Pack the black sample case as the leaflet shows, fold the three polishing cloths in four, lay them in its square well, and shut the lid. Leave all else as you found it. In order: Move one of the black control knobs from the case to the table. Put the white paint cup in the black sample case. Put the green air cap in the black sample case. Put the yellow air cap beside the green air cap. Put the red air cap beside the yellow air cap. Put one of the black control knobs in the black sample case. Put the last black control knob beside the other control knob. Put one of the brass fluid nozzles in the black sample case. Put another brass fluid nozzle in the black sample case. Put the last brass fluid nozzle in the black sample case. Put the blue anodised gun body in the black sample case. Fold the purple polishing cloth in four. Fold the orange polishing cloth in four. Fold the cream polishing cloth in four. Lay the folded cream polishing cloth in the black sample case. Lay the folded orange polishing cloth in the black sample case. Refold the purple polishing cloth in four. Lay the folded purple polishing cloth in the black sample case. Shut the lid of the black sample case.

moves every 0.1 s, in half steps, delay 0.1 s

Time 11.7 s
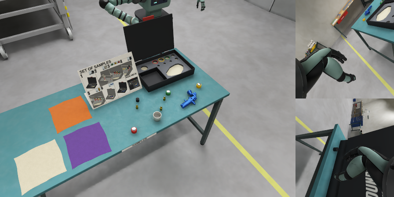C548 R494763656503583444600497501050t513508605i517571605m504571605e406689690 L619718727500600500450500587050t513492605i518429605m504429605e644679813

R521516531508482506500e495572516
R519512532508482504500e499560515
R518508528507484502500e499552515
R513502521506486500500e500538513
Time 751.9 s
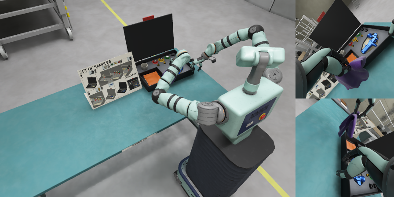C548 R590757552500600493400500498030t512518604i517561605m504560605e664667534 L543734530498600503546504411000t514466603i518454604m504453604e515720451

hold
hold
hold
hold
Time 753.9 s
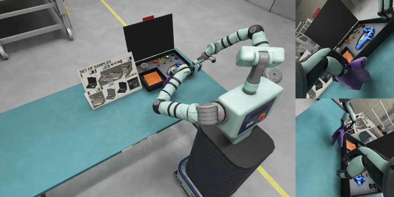C548 R590757553500600493400500498030t512518604i517561605m504560605e664667534 L546757529494599512545513412000t514466603i518454604m504453604e517736443

L516512472
L515510470
L517510469
L520510470
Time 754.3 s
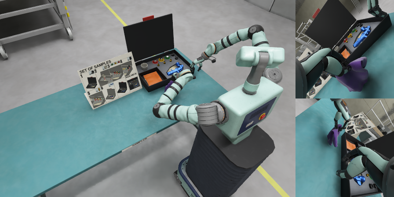C548 R590757553500600493400500498030t512518604i517561605m504560605e664667534 L549760524494599513545514412000t514466603i518454604m504453604e517740440

L517512469
L517514469496500499500
L518520471493500498500
L516522473494500496500
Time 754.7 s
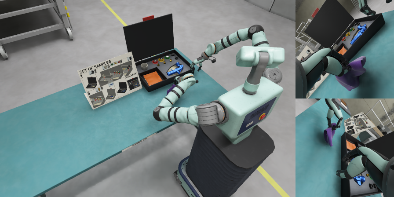C548 R590757553500600493400500498030t512518604i517561605m504560605e664667534 L553763517494599512545514412000t514466603i518454604m504453604e518744437

L516522472494500496500
L516522472493500498500
L518524471493500498500
L518524471492500496500e503510489
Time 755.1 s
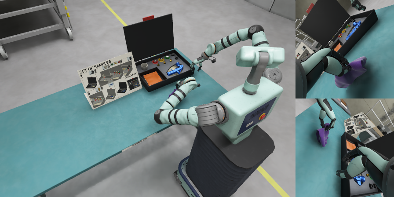C548 R590757553500600493400500498030t512518604i517561605m504560605e664667534 L556769511496600508546509411000t514466603i518454604m504453604e519748434

L516524472492500496500e501508489
L515526474492500494500
L515528476489500493500
L515530476487500494500
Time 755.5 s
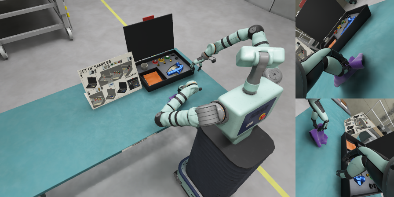C548 R590757552500600493400500498030t512518604i517561605m504560605e664667534 L560776504500600501546501411000t514466603i518454604m504453604e520750431

L513530477485500494500
L512526479487500494500
L509520482490500495500
L506514487492500496500
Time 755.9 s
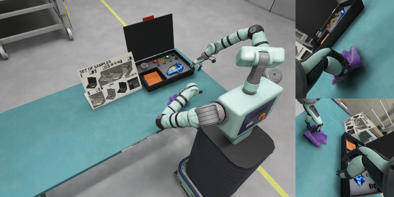C548 R590757553500600493400500498030t512518604i517561605m504560605e664667534 L564783499505600491545490411000t514466603i518454604m504453604e522753429

L505508490
hold
L501498497
hold
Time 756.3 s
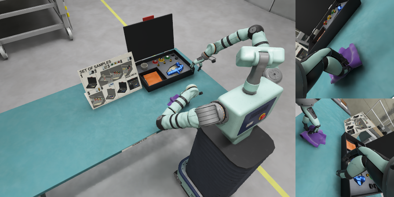C548 R590757553500600493400500498030t512518604i517561605m504560605e664667534 L565786497506599488545486412000t514466603i518454604m504453604e522754428

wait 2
Lt500490496i499507497m500503499
Lt499500500i499500500m499498500
L501496496t499507501i499494501m499494501
Lt499509501i500493501
L501498497m500496501
Lt500504501
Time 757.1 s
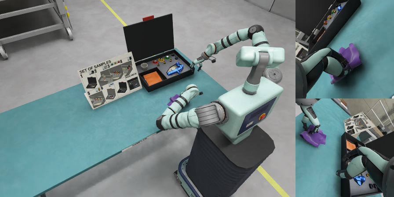C548 R590757553500600493400500498030t512518604i517561605m504560605e664667534 L565786497506599488545486412010t513471604i517449605m503448605e522754428

Lt500501500
L501496497t500502500i500497500m500497500
R501498496 L501492497t500503500i500497500m500496500
R497500492t500501500i500498500m500499500 L501488496m500497500
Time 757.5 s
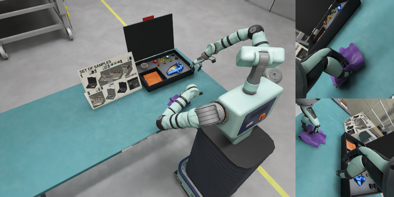C548 R590757553500600493400500498030t512518604i517561605m504560605e664667534 L565786497506599488545486412015t513475604i518447605m503447605e522754428

R494502489501498502500t501504500 L501480496t500503500i500497500m500497500
R491504484501494504500t500502500i500499500m500498500 L498472494
R485506480499492504500t500502500i500499500m500499500 L496466495t500503500i500497500m500497500
R481510475499492503500t501508498i500495499m500497499 L492466494500502500500m500498500
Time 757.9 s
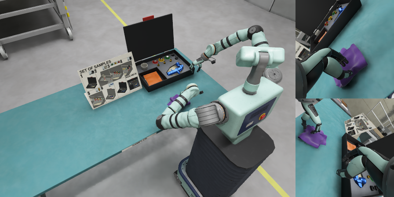C548 R589758551499600493400499497027t513520604i517559605m504559605e664668535 L565783496506599488545486412023t512478604i518443605m503443605e522753428

R480512471501492502500t500501500i501500500m499500500 L482472491504512499500i500499500
R476514466503492503500t500506499i500497500m500498500 L475480489506522500500
R472516461503490501500t499496501i500501501m500501501 L471484489508526499500
R470516461501490502500t500496501 L467488488510528499500i500501500m500501500
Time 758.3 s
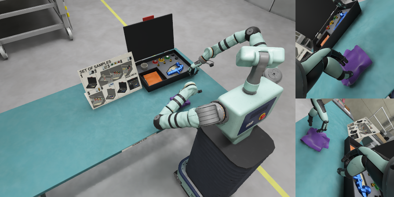C548 R584761546497600493400497491021t513524604i518557605m503558605e660671535 L562777495506599490539488409027t512480604i518441605m503440605e517750425

R470516461501490502500 L465488489510528499500
R470516461503490501500 L467488490508526499500t500499500
R471516463501490502500 L469490489508526499500
R473518463501490502500 L467490488510528499500t501500500
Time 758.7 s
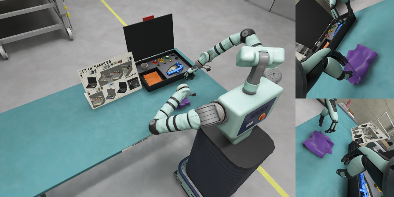C548 R578765537497600494402496483024t513521604i518558605m504558605e653674535 L554774493505600495519494402027t512480604i518441605m503441605e510745414

R473516463503490501500 L467490488510528499500t500499500
R471516463503492501500 L467492490508528499500
R472516467501492502500 L468498494506528498500
R475514470501492504500 L469506496506530498500
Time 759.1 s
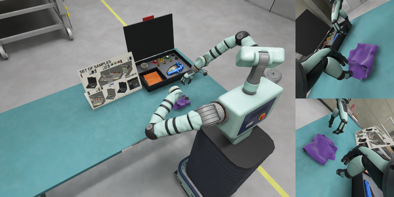C548 R570770528497600495403496475025t513521604i518558605m504558605e646677534 L546773491505600502495502400025t513479604i518442605m503441605e506740403

R476514472501492504500 L471508495504532501500
R476514472501494502500 L471510495504532501500
R477514474503494501500 L472510497504530499500
R476514472503492501500 L472510497504530499500
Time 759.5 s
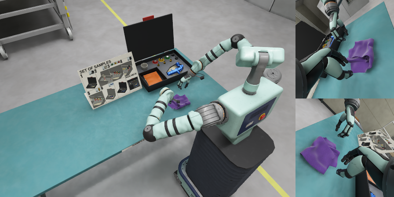C548 R564774522495600496405494469025t513520604i518558605m504558605e640682533 L538775490506600504471506404025t513479604i518442605m503441605e503735397

R476512472501492502500 L471510495504532501500
R479512473501494504500 L472510497504530501500
R480512477503494503500 L476508497502526499500
R485510480 L482506497502524499500
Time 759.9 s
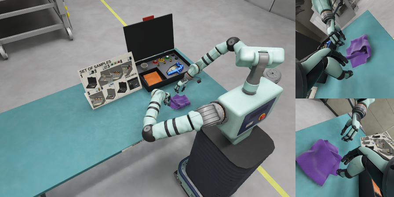C548 R558778516494600497407494464025t513520604i518558605m504558605e634685531 L531778489508599506450509414025t512479604i518442605m503441605e502733396

R489506485501496502500 L489504497503518501500
R494502489 L493502498503510501500
R500500494 L496498499
L502496499500502500500
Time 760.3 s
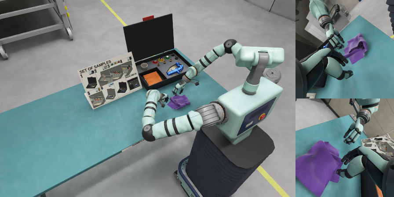C548 R555780513494600497408493461025t513520604i518558605m504558605e631688529 L528779489509599506439510421025t512479604i518442605m503441605e503733397

R502496499
L502498499
hold
hold
R504496501
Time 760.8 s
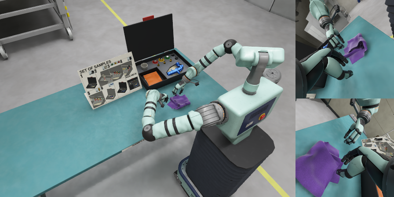C548 R554780512494600497408493461025t513520604i518558605m504558605e631688529 L528780489510599506438511422025t512479604i518442605m503441605e503733398

hold
hold
hold
R509498501497514499500i500501500
R514496504496528499500t500499500m500501500
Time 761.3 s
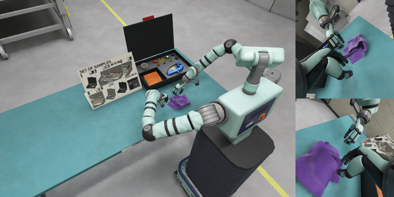C548 R555780513493600497408493461025t513521604i518558605m504558605e631688529 L528780489510599506438511422025t512479604i518442605m503441605e503733398

R514496504496532499500i500501500
R514496504495534497500t500499500i500501500m500501500
R514496504495534497500t500499500
R514496504496532499500t500499500i500501500m500501500
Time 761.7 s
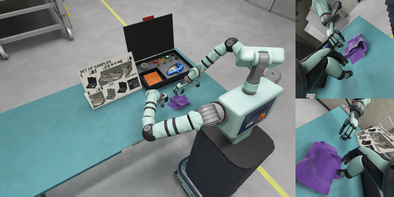C548 R557780514494600495402493484027t513520604i518559605m503559605e632684529 L528780489510599506438511422025t512479604i518442605m503441605e503733397

R516496503496532499500t500499500
R516496503493532498500t500499500i500501500m500501500
R514496504493532498500t500499500e494490494
R515498506496534499500e491486490
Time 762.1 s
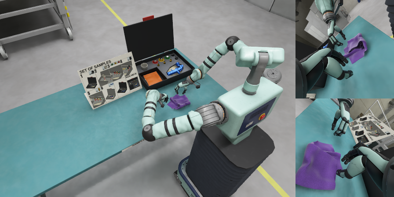C548 R560780514493599492401494509028t513519604i518560605m503560605e632682529 L528780489510599506438511422025t512479604i518442605m503441605e503733398

R516500503496534501500e497496497
R515500501496534501500t500499500i500501500m500501500e503504503
R516502503496534501500e504510505
R518504503494534502500e507516508
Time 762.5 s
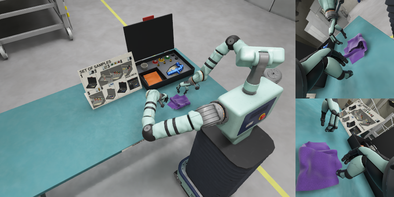C548 R562780515491599490405494532029t513518604i518560605m503560605e632681528 L528779489510599506438511422025t512479604i518442605m503441605e503733398

R518502503495534504500e515522514
R516502503497534503500e513528513
R516502503496534501500e509524510
R517502501494534502500t500499500e512528511
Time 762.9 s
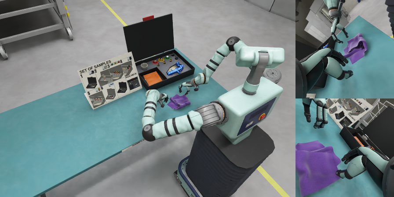C548 R565781516486599489418495556031t512518604i518561606m503561606e635685531 L528780489510599506438511422025t512479604i518442605m503441605e503733398

R515504499494536502500e518536515
R513506502497532503500e512540511
R509510503499520503500e506530506
R506512500
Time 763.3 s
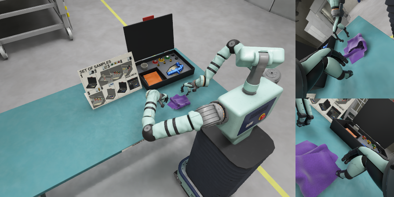C548 R568783517482598490438496578031t512517604i518561606m503561606e638692533 L528780489510599506438511422025t512479604i518442605m503441605e503733398

R504516499
R502516499
R504516499
R504512499e508524504
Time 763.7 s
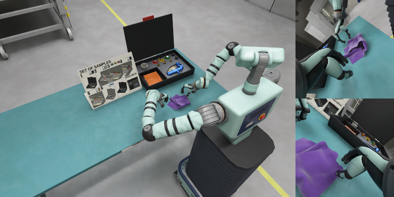C548 R568786517481598490440496580032t512517604i518561606m503561606e638696534 L528780489510599506438511422025t512479604i518442605m503441605e503733397

R502508499e513522506
R502504499e509520503
Re507514502
hold
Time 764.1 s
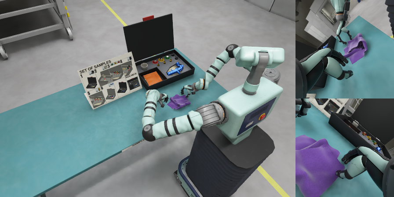C548 R569789517481598490440496580032t512517604i518561606m503561606e640701534 L528780489510599506438511422025t512479604i518442605m503441605e503733398

hold
hold
R502498499
R502500499
R502502499
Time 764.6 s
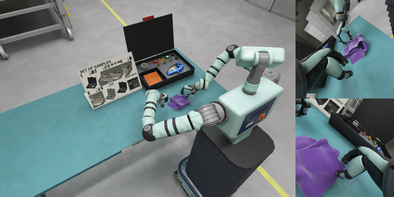C548 R568789517481598490440496580032t512517604i518561606m503561606e640702535 L528780489510599506438511422025t512479604i518442605m503441605e503733398

hold
hold
R503500497
hold
